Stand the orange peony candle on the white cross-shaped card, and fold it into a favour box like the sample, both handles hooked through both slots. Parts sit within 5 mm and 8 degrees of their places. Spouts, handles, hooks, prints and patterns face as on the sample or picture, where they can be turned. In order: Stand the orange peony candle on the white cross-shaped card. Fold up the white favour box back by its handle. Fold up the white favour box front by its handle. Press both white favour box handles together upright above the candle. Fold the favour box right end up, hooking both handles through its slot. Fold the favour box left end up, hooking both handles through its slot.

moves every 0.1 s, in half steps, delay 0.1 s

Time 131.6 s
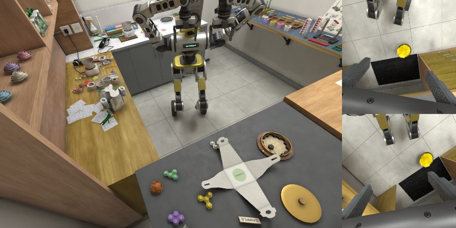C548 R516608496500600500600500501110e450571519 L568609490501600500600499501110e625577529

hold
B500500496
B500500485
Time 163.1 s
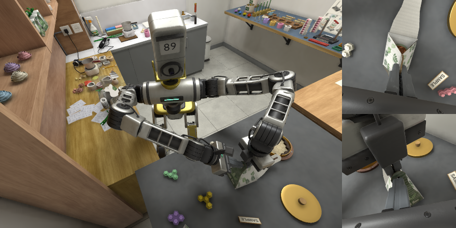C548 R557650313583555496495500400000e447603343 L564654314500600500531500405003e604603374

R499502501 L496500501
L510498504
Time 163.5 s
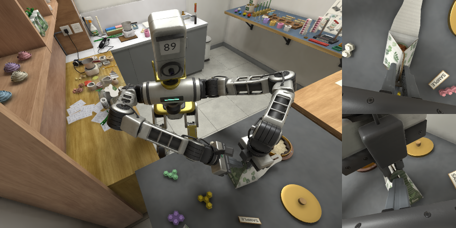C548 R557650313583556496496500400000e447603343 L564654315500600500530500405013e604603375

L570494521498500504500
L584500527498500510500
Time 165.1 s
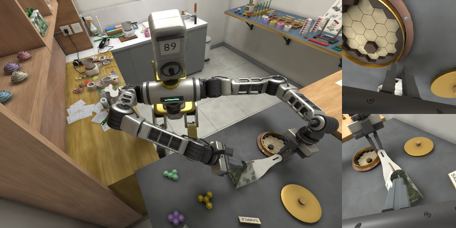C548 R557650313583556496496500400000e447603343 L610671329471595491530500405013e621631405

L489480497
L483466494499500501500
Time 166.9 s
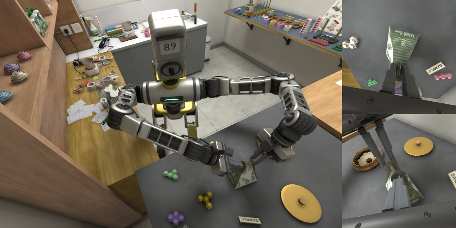C548 R557650313583556496495500400000e447603343 L570650317462591488530500405013e616617389

L492502497
hold
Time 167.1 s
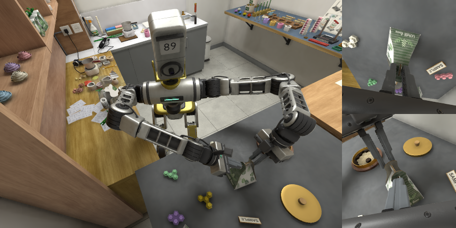C548 R556650312583556496495500400000e446603343 L570650316462592488530500405013e616616389

hold
R497498503 L506498503
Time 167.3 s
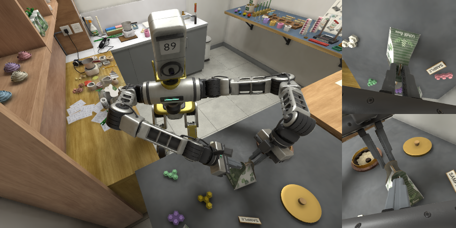C548 R556650312583556496495500400000e446603343 L569650316462592488530500405013e616616389

R483494500 L518494507
R465486492 L535486514
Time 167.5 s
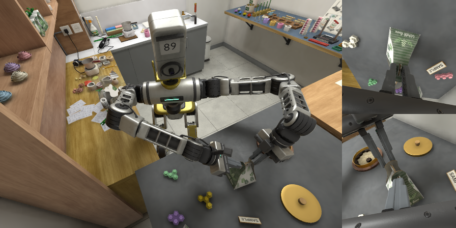C548 R555650312583556496495500400000e446603343 L570650317461591488530500405013e616617389

R451476492500500500540 L545476521500500500540
R441462501500500500540 L547462535500500500540
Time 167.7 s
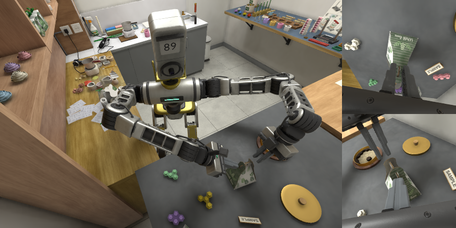C548 R552648312583556496495500400000e443602343 L573649318461591488530500405013e617618391

R435450513500500500540 L547450546500500500540
R436444520501500501539e440458527 L543446550500500500519
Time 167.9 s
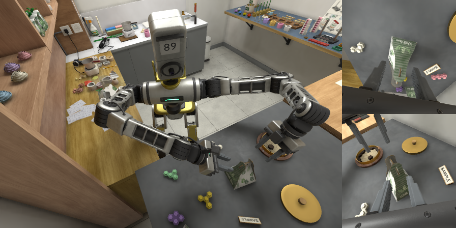C548 R544643312583556496495500400040e436600344 L580643323461591488530500405061e618619394

R443448519e448462530 L536450549
R460462513e463476522 L526462536
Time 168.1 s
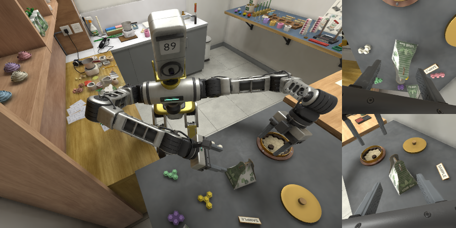C548 R537637314583556496495500400070e429595347 L584637328461591487530499405070e619620397

R476478509e476488512 L515476522
R490490504e489494505 L507490510
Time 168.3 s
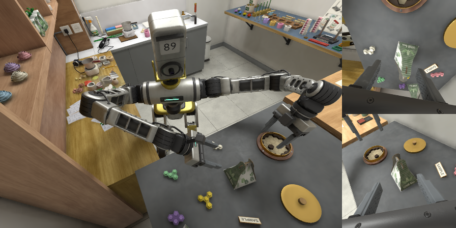C548 R533633316583556496495500400070e425592350 L587634332461591487530499405070e620621399

Re497498503 L503498503
R500500500
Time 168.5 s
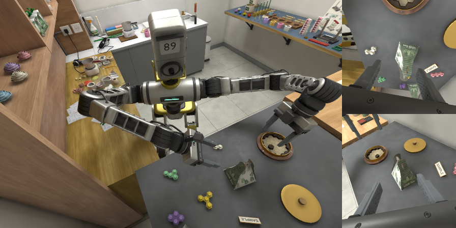C548 R532632316583556496495500400070e423591350 L587633333461591487530500405070e620621400

hold
hold
hold
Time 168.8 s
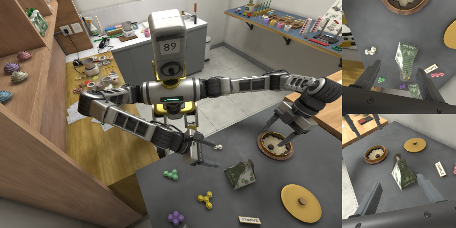C548 R532632316583556496495500400070e423591351 L587633333461591488530500405070e620621400

hold
L499498499
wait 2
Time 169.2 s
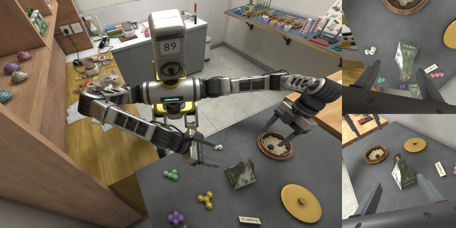C548 R532632316583556496495500400070e423591351 L587633332461591488530500405070e620621400

hold
hold
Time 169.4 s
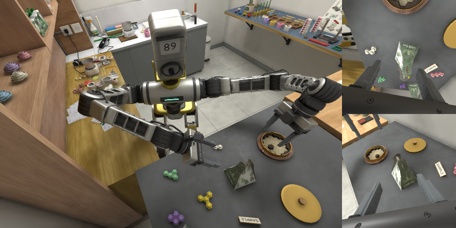C548 R532632316583556496495500400070e423591351 L587633332461591488530500405070e620621400

hold
hold
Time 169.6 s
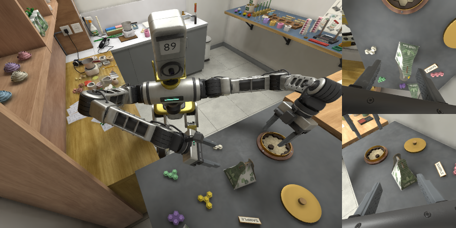C548 R532633316583556496495500400070e423591351 L587633332461591488530500405070e620621400

hold
hold
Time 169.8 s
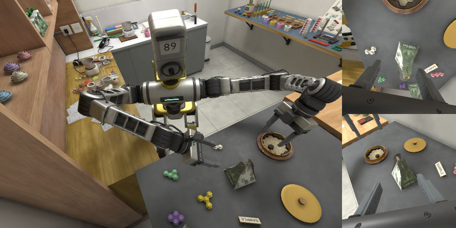C548 R532633316583556496495500400070e423591351 L587633332461591488530500405070e620621400

hold
hold
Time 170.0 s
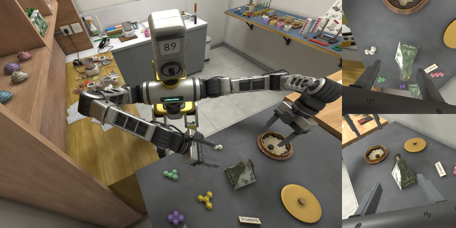C548 R532633316583556496495500400070e423591351 L587633332461591488530500405070e620621400

done
